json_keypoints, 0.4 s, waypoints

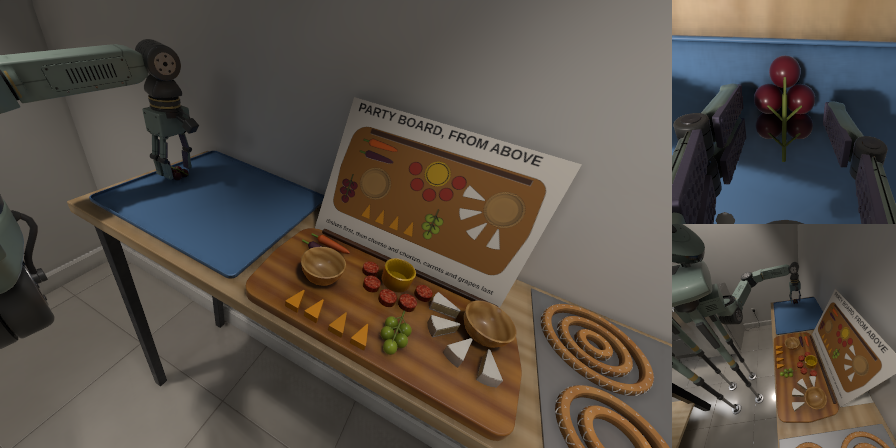R 744 100 36, 0 0 -100, 95 -31 0, 58. Base. Camera 83 -346 435, 81 1 -58, 13 -98 16
{"arm": {"points": [744.2, 100.4, 155.8, 707.4, 112.2, 35.8, 781.1, 88.2, 35.9]}, "base": [0.0, 0.0, 0.000]}

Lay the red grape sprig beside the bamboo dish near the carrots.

{"arm": {"points": [743.9, 100.4, 144.0, 707.2, 112.1, 24.0, 781.0, 88.1, 24.1]}}
